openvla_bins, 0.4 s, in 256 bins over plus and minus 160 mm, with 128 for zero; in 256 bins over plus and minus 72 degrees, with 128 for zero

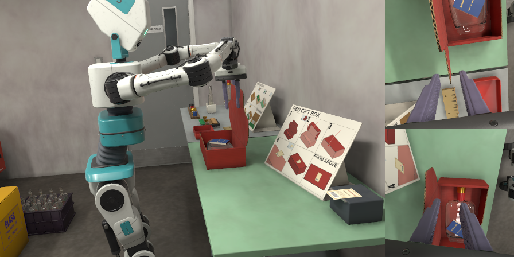R 172 -100 1464, 11 92 37, -99 9 6, 36. L 199 -187 1855, 6 97 25, -100 8 -5, 36. Base. Camera 565, -6 -97 -24

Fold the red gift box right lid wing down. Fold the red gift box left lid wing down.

172 140 116 115 118 130 73 128 128 128 128 128 128 72 128 128 128
